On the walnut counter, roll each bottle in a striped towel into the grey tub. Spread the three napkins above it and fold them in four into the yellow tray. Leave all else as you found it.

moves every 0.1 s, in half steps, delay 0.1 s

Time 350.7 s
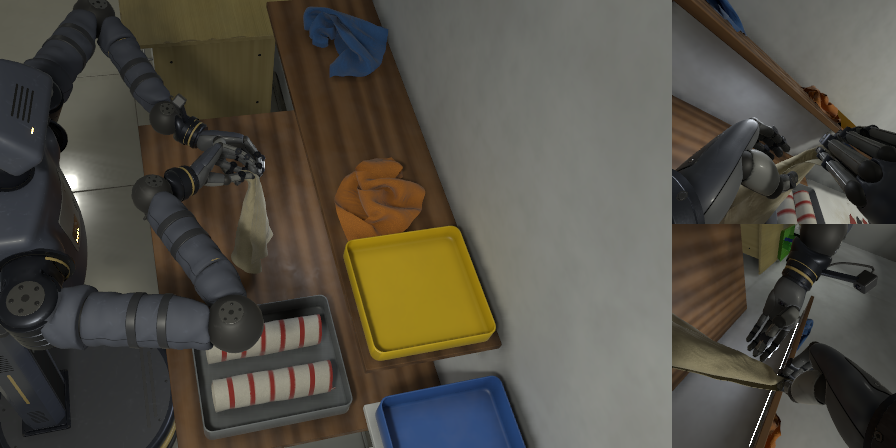C557 R497801466594534506493500600000t514550623i522555627m504554625r488546619l473549610e497776373 L495815476546517413411500454030t515476624i521431625m504431625r488430622l473428609e403800568

L496500472500498500500e529500494
L496500472t500499500l500501500e529500494
L499500474t500494499i500502500m500501500e530498493
L502500477t500497500m500502500r500502500l500503500e528500493
L503498482t500496499m500501500r500505500l500506500e522500494
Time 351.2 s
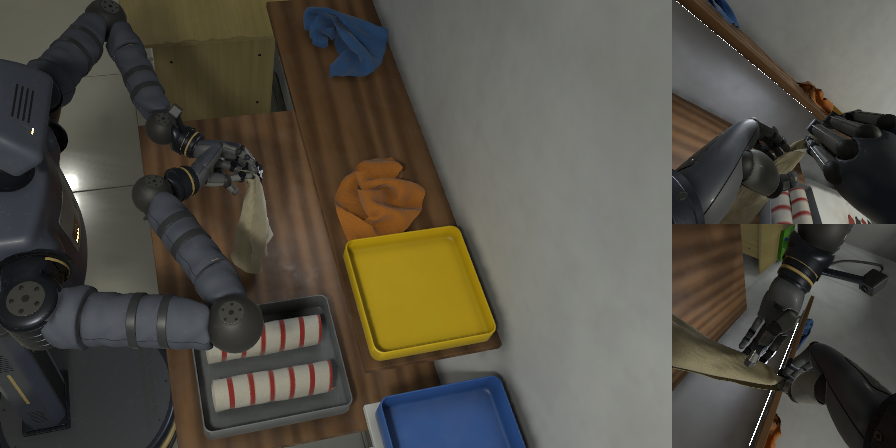C557 R497801466594534506493500600000t514550623i522555627m504554625r488546619l473549610e497776373 L494815469546517413412500453026t515473624i521432625m504431625r488431622l473429609e411799566

L503500490t501489497i500505499m500503499r500506500e515498496
R500500500 L504500495t500499500i500501500m499500500l500504500
L504500498t501493498i500504499m500502499
Lt499503502i500501501m500502501r500501500l500502500
L503502500t499501502i500503501m500504501r500501500l500501500
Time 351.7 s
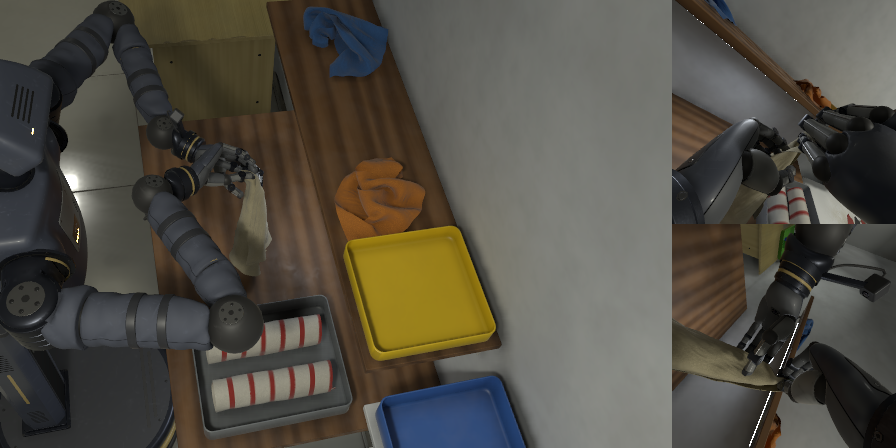C557 R497801466594534506493500600000t514550623i522555627m504554625r488546619l473549610e497776372 L495815467546517413412500453016t516466623i521436624m504434624r488437622l473435609e413799565

Lt499502502i500503501r500502500l500501500
L502500501t500497499i500502499m500501499r500504500l500504500
Lt500499500i500502500m500502500r500501500l500501500
Lm500502500
hold
